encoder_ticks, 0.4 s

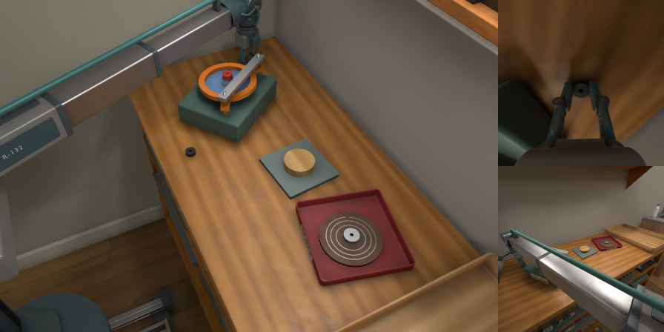R joints -22 90 263 263 0 -90 -87, 961 375 19, 0 0 -100, 95 32 0, 29. Torso joints 614. Base. Camera 419 -774 916, 28 60 -75, 90 -44 -1
1794,3074,263,263,2050,1021,1064,29,614,0,0,2048

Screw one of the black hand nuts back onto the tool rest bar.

1802,3116,260,260,2050,978,931,0,614,0,0,2048
